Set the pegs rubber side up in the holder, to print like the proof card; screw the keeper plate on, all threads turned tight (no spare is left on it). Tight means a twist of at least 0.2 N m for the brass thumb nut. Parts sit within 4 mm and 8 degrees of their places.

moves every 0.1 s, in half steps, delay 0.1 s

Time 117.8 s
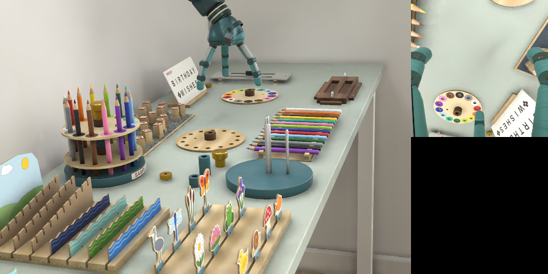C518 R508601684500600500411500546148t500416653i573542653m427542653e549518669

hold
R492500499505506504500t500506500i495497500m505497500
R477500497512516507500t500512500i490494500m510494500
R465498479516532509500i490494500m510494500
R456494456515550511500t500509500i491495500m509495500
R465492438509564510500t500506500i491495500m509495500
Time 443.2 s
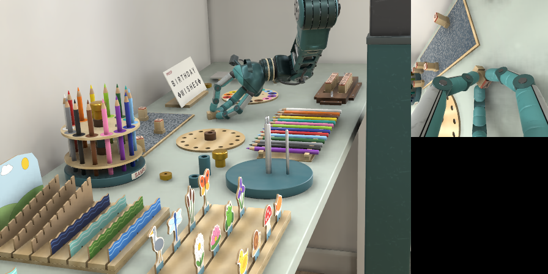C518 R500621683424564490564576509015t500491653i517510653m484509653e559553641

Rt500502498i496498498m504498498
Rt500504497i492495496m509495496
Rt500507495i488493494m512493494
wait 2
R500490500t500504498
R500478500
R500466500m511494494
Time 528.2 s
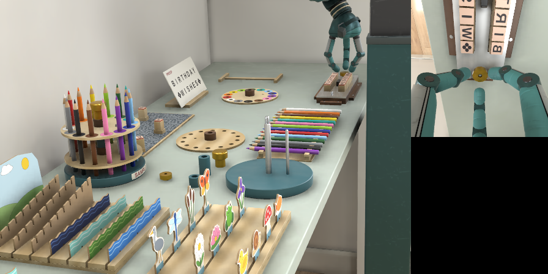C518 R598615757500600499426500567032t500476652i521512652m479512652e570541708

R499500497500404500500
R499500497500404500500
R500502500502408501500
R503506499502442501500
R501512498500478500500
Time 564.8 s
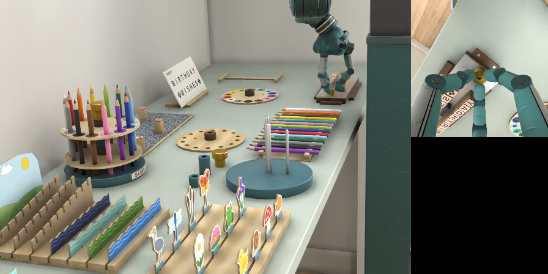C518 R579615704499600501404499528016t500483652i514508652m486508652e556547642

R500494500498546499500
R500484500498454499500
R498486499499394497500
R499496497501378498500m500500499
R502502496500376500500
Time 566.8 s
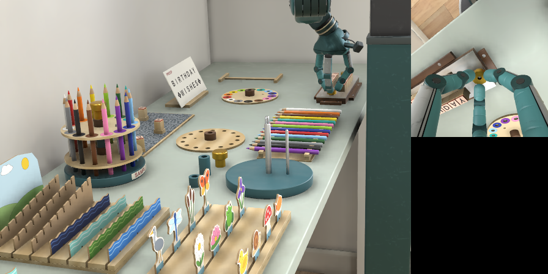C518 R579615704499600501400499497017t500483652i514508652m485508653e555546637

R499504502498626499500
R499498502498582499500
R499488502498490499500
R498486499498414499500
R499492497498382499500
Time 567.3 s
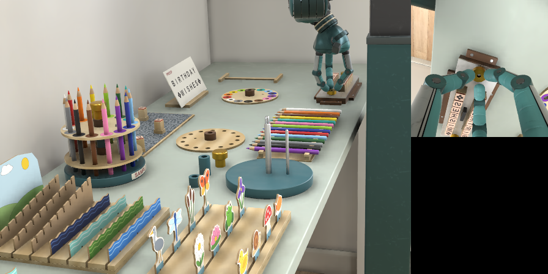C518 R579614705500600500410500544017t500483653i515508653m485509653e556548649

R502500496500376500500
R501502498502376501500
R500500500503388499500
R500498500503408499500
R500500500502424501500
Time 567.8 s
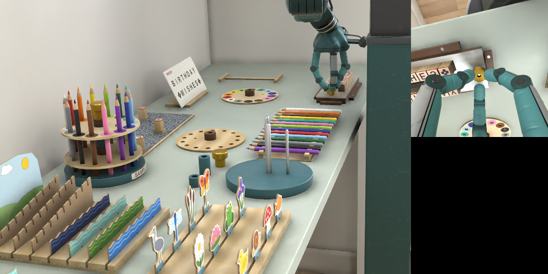C518 R579614704500600499417499444017t500483652i515508653m485509653e553544632

R502500501502432501500
R502506501501454498500
R502514501
R501514498500516500500
R501508498500546500500
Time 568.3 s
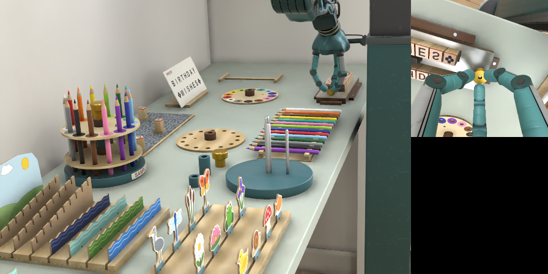C518 R579615704500600499445500416017t500483652i514508653m485509653e545542630

R498506499500564500500m500500499
R499506502500574500500m501500499
R499506502500592500500
R499506502500610500500i501501501
R499506502500620500500
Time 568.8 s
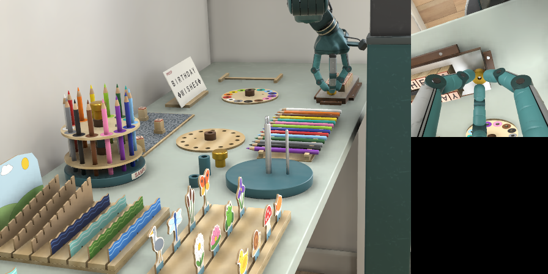C518 R579615704500600500405500468017t500483652i514508652m485509652e554544633

R499504502500624500500
R499504502498626499500i502501501
R499502502498612499500
R499492502498528499500
R500484500498438499500
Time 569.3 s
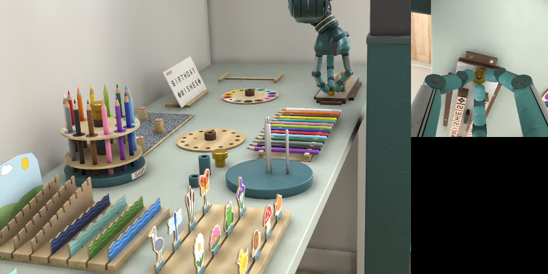C518 R579615705499600501421499561018t500483653i515509652m485508652e556548649

R499488497499388497500
R499498497501378498500i499500500
R501502498500376500500
R501500498500380500500
R502500501503400499500
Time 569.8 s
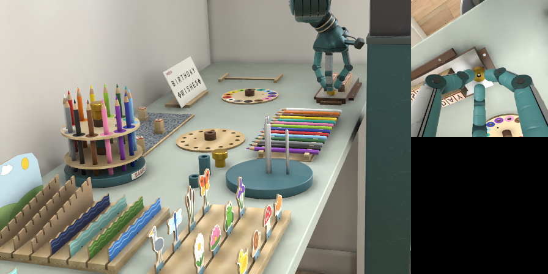C518 R579614704500600499405499467017t500483652i515509653m486508652e555545636

R499500502502418501500
R500500500502428501500
R502498501503444499500
R503500499503470499500
R502500501
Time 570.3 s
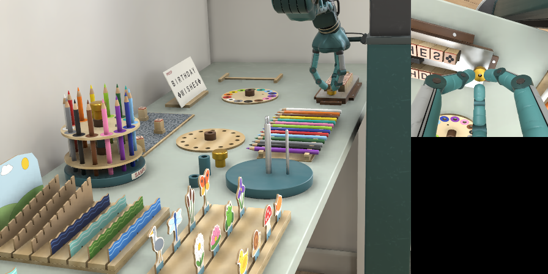C518 R579614705500600500444500417017t500483652i515508653m486508652e546542630

hold
R500500500
R500504500
R500512500
R498516499500512500500
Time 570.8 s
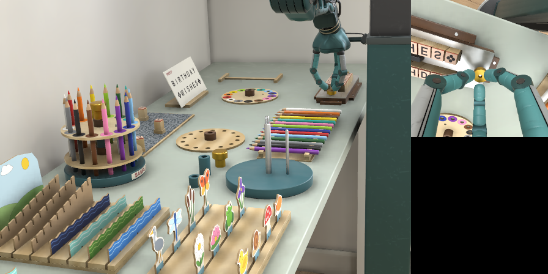C518 R579614705500600500446500416017t500483652i515508653m486508652e544542630

R498510499500538500500
R498506499499558502500
R498506499500566500500
R498506499498582499500
R497506501498604499500m500500501
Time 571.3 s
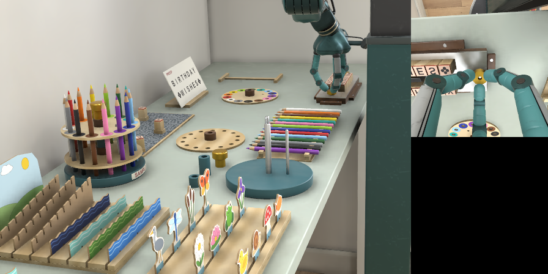C518 R579616704500600500417500444016t500483652i514508652m486508652e551543631

R497506501500618500500
R499504502500622500500
R499506502500624500500
R497506501498626499500i501501501
R497498501498566499500i501501502
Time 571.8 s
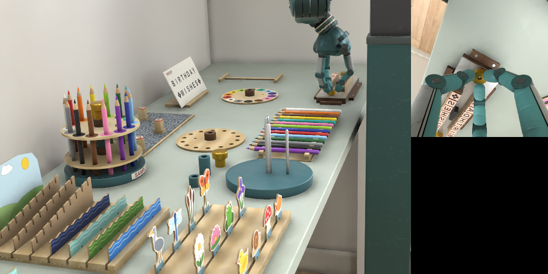C518 R579616704500600501406499534016t500483653i514508652m486508653e556548645

R499486502498470499500
R500486500500400500500
R499494497500378500500i500500499
R500500496500378500500i499500499m500500499
R501502498500376500500
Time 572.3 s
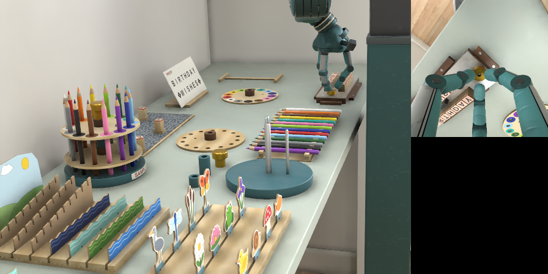C518 R579614705499600500400499498017t500483652i515509653m486508653e556547641

R500500500501390498500
R499500502503412499500
R500500500502426501500
R502500501502436501500
R502506501503460499500
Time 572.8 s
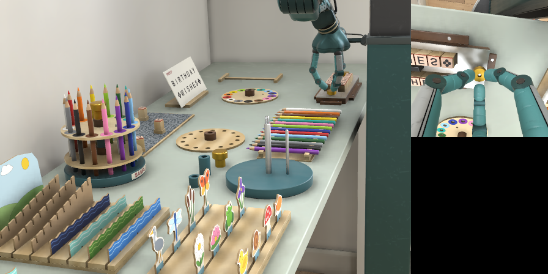C518 R579614704500600499436499423017t500483652i515509653m486508652e548543630

R501514498501488498500
R499514497500524500500
R500506500499550502500
R500506500499564502500
R500506500500576500500
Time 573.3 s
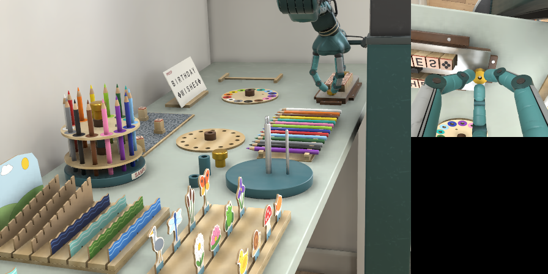C518 R579616704500600500428500430017t500484652i515508652m486508652e548543630

R500504500500596500500
R500504500498614499500
R500504500498622499500
R499504502498626499500
R499504502498626499500
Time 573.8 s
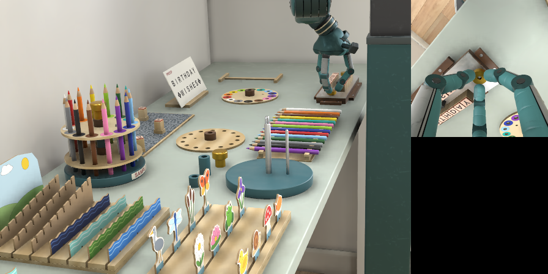C518 R579616704499600501401499514017t500483652i514508652m485508652e556546640

R500500500498598499500m500500501
R498490499498508499500
R498484499498424499500
R501490498498384499500
R501498498500378500500m500500499
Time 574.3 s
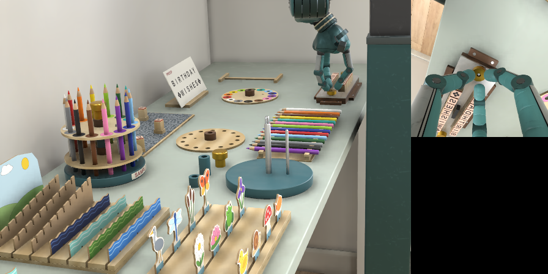C518 R579614705500600500404500528017t500483652i515508653m485508653e556548646

R501502498502378501500
R500500500503384499500
R500500500503402499500
R500500500502420501500
R500500500502430501500
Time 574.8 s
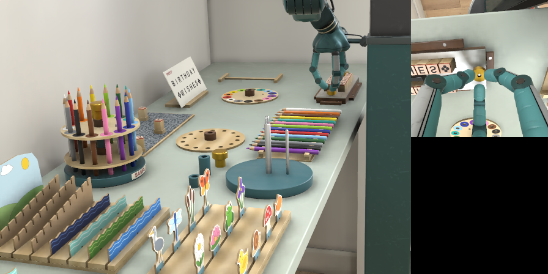C518 R578614704500600499419499441017t500483652i515508653m485508652e551543631

R502504501503450499500
R503512499501476498500
R501514498500510500500
R500508500500542500500
R500506500500560500500
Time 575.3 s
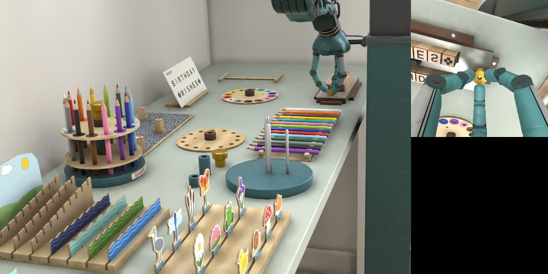C518 R579616704500600500442500418017t500484652i515508652m485508652e545542630

R500506500500568500500
R500504500498588499500
R500504500498608499500t500499500
R500504500500620500500
R500504500500624500500
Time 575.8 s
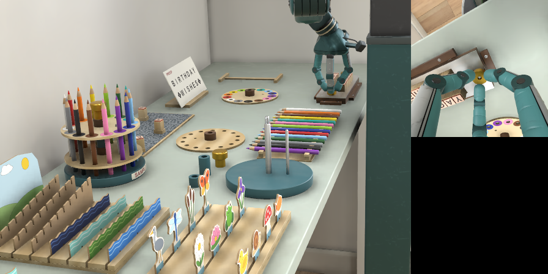C518 R579616704499600500401500484017t500483652i515508652m485508652e555545635

R499504502498626499500t500500501m500500501
R499502502496620498500t500499500
R500494500498546499500t500503499i496498498m504498498
R500484500498452499500t500505497i493496496m507496496
R498486499498394499500t500505498
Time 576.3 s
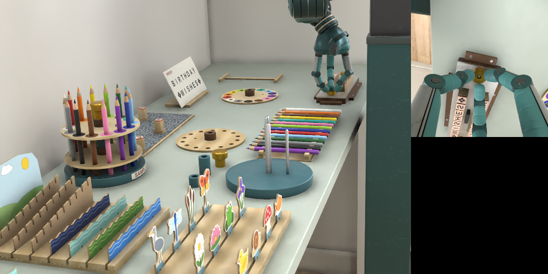C518 R579615705500600501416499554015t500484652i513508652m487508652e556548650

R499496497500380500500t500498501i503502501m498501501
R502502496500378500500i505503503m495503503
R501502498500378500500
R500500500503394499500t500499501
R502500501503416499500
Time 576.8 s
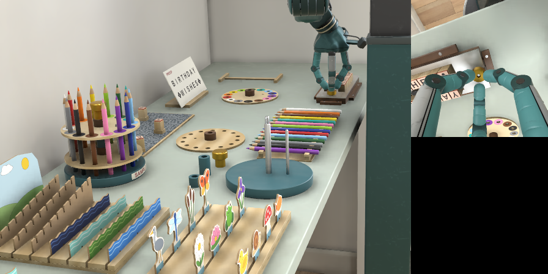C518 R579614704500600499412499452016t500483652i514508652m486508652e554545634

R500500500502428501500
R502502501502440501500
R502508501503464499500
R501514498501494498500
R499512497500530500500
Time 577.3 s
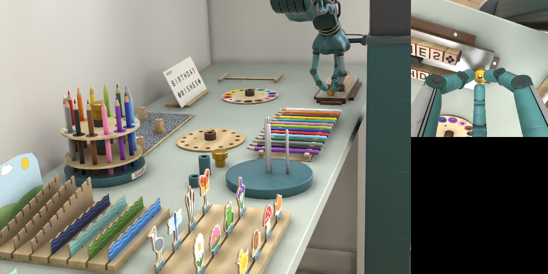C518 R579615705500600500445500417016t500483653i514508652m486508652e545542630

R500508500499556502500
R500506500499566502500
R497506501500578500500i502501502
R497506501500600500500
R499506502500616500500
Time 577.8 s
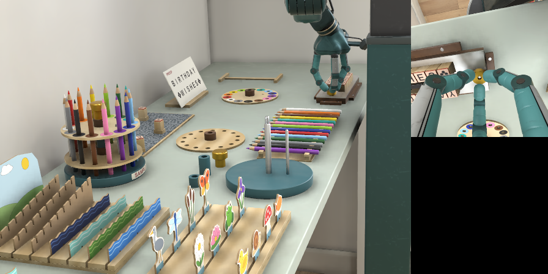C518 R579616704499600500410500456016t500483653i513508651m485508653e552544632

R499506502498624499500i503502503
R499506502498626499500
R499506502498626499500i504502503
R499500502499582497500t500501499
R499490502499488497500i505503503
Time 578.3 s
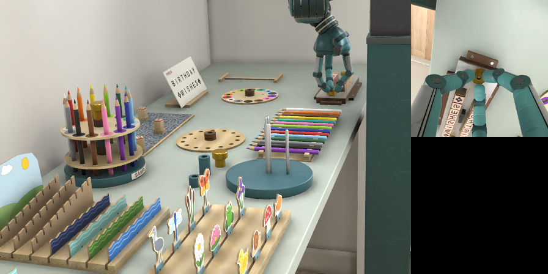C518 R579616704499600501418499557016t500483653i513507652m485509653e556548648

R500486500498414499500
R501492498498382499500i500500499
R502500496500378500500i498499499
R501502498502376501500t500499501
R500500500503386499500
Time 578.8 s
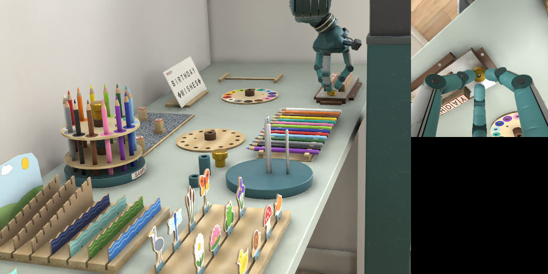C518 R579614704499600499402499480018t500484652i516509653m485509653e556546639

R500498500503406499500
R500498500502424501500i499500499
R502500501502434501500
R502500501503454499500
hold
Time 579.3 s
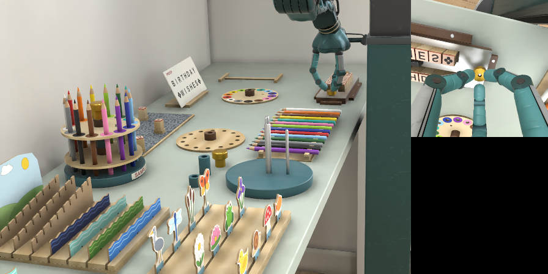C518 R579614704499600500442499419017t500483653i514508652m485509653e546542630

hold
hold
R500508500
R500516500500504500500
R500514500498526499500
R500506500498550499500
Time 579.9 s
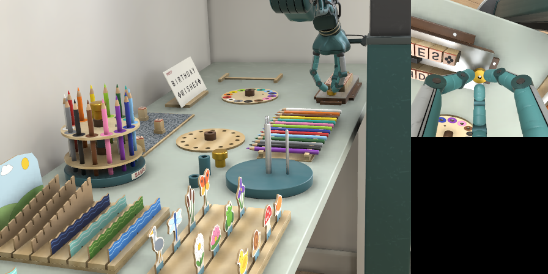C518 R579616704500600500445500417017t500483653i514508652m485509653e545542630

R500506500500564500500i501500501
R500506500500576500500
R499506502500596500500t500501500
R499504502500612500500i501501502
R499504502500620500500t500501499
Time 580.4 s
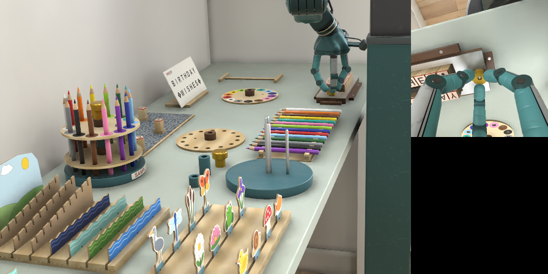C518 R579616704499600500407499462017t500483653i514508651m485509653e554544634

R499506502498624499500m501499500
R497506501498626499500
R499502502498596499500i502501502
R499492502498508499500
R499484502498424499500
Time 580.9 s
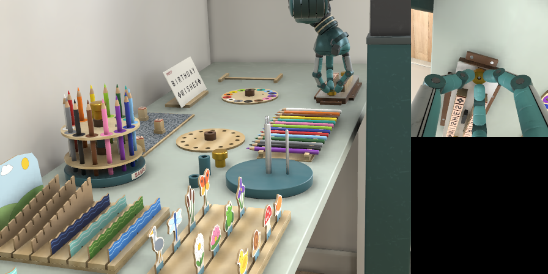C518 R579616704500600501419500559017t500483652i514508652m485508653e556548650

R499490497500384500500
R500498496500378500500i499500499
R500502496500378500500m499500500
R500500500502384501500
R501500503502402501500
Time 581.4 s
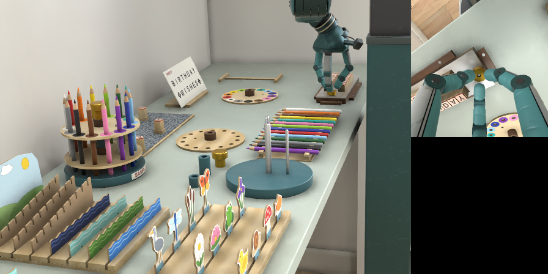C518 R579614704500600499404499474016t500484652i515508653m486508653e555545636

R499500502503422499500
R500500500503430499500
R503504499503450499500
R503512499503476499500
R501516498500510500500
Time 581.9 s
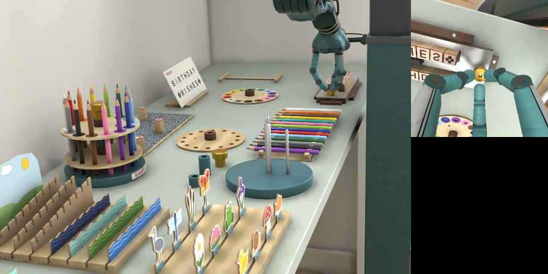C518 R579614705500600500443500418017t500484652i514508653m486508653e545542630

R500510500499542502500
R498506499499560502500
R498506499500570500500t500500501
R499506502500588500500
R499504502498606499500
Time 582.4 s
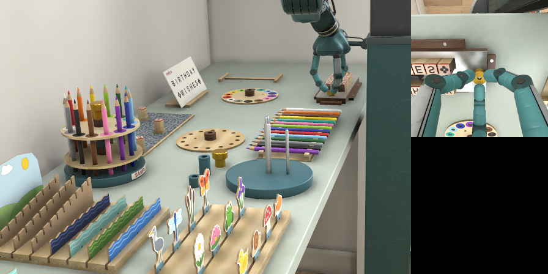C518 R579616704500600500419500441017t500483652i514508652m486508652e551543631

R499504502498620499500
R499504502498624499500
R500504500498626499500
R500504500498620499500
R500496500498548499500
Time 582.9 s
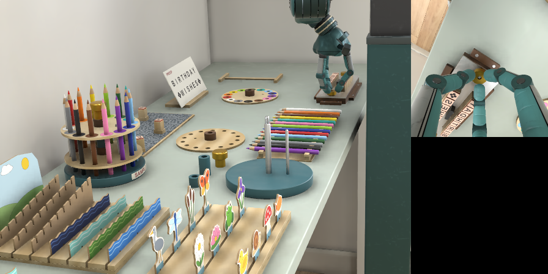C518 R579616704499600501407499538017t500483653i514508652m486508652e556548646

R497484501498454499500
R498486499500394500500i500500501
R501496498501378498500i499500500
R502502496501378498500
R501502498500378500500
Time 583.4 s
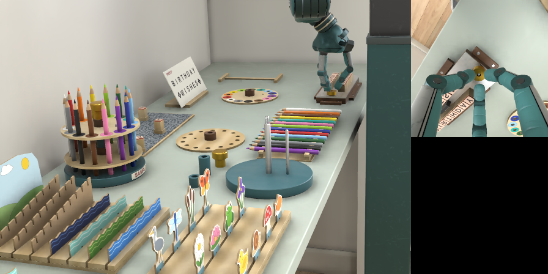C518 R579614705499600500400499505017t500483653i515509653m485508653e556547640

R502500501502394501500
R501498503503414499500
R500498500503428499500
R500502500503440499500
R503510499503466499500
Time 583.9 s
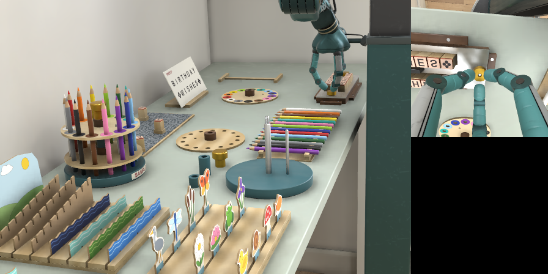C518 R578614704500600499433499425017t500484653i514508653m485508653e548542630

R503516499500494500500
R500512500499530502500
R500506500499554502500
R500506500500566500500i501500501
R500506500498580499500
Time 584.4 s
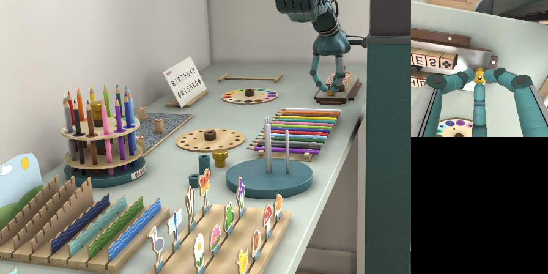C518 R579616704499600500430500428016t500484653i514508652m485508653e548543630

R497506501498600499500t500500499
R499506502501616498500
R499506502501622498500t500500499i502501501
R499506502498626499500
R499506502498628499500
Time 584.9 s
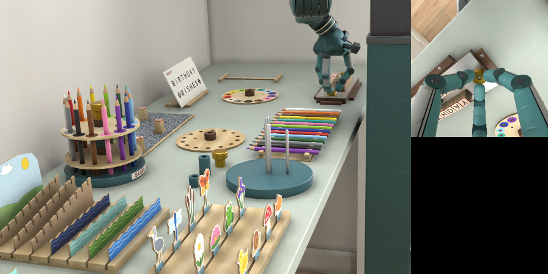C518 R579616704500600501400500508016t500483652i513508652m485508653e556547641

R499498502498580499500
R500488500498488499500i502501502
R500484500498414499500t500501500
R502492496501382498500i499500500
R502500496501376498500
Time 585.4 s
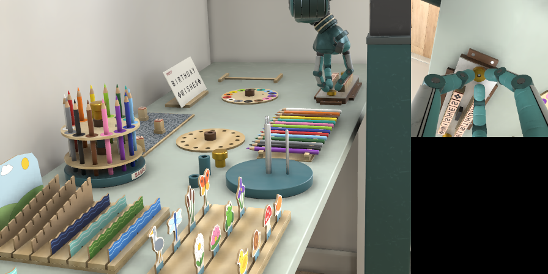C518 R579614705499600500406500535018t500483652i516509653m485508653e556548646

R499502497500376500500
R499500502500386500500
R501500503502408501500
R500500500503424499500
R501500498503432499500
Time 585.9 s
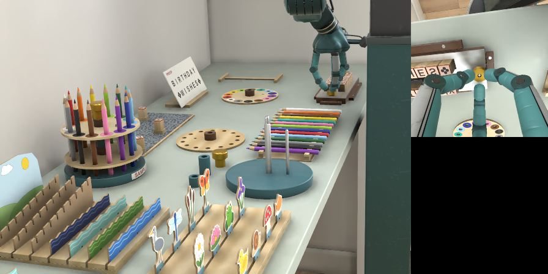C518 R579615704499600499421499439017t500483652i515509653m485508653e551543631

R503504499503454499500
R502512501
R500514500500516500500
R500508500499546502500
R500506500499564502500
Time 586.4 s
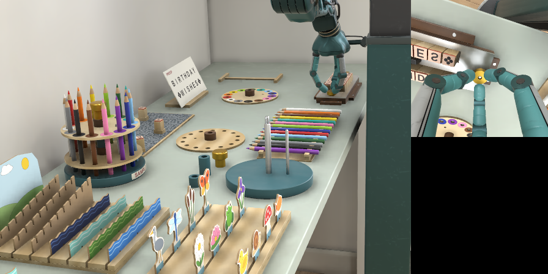C518 R579616704500600500442500419017t500483652i515509653m485508653e546542630

R500504500498574499500t500500501
R500504500498592499500
R500504500500610500500
R500504500501620498500
R499504502498624499500
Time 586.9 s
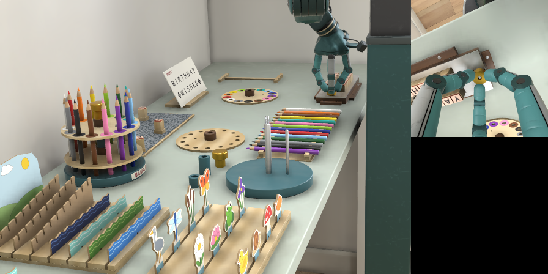C518 R579616704499600500402499478017t500483653i515508652m485508653e555545636

R499504502498626499500
R497502501498610499500
R497492501498528499500
R500484500498438499500
R501488498498388499500t500501499
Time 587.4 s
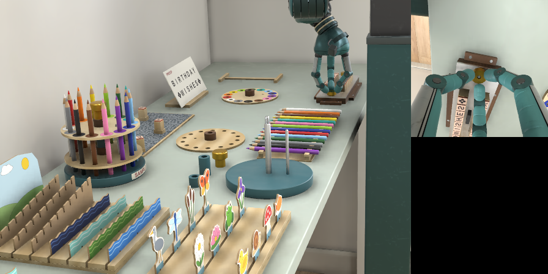C518 R579616705500600501418499558018t500482653i515509653m485508653e556548649

R502498496500378500500
R499502497500376500500
R500500500501380498500
R502500501503400499500
R500500500502420501500
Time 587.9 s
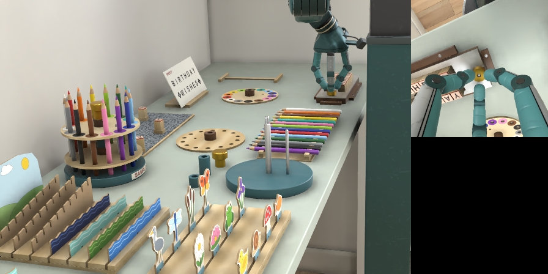C518 R578614704500600499410499457017t500483652i515508653m485508653e554544633

R500500500502430501500
R502498501503444499500
R503498499501470498500
hold
R500500500500498500500
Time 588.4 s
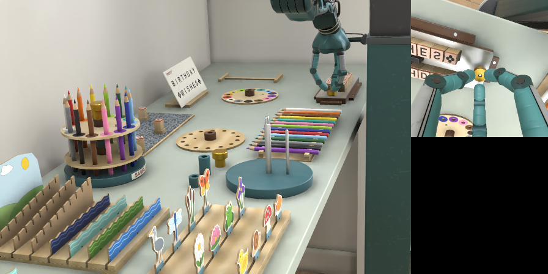C518 R579614704500600500445500416017t500483652i515508653m485508653e545542630

hold
hold
R500512500
R500522500500504500500
R500518500500526500500
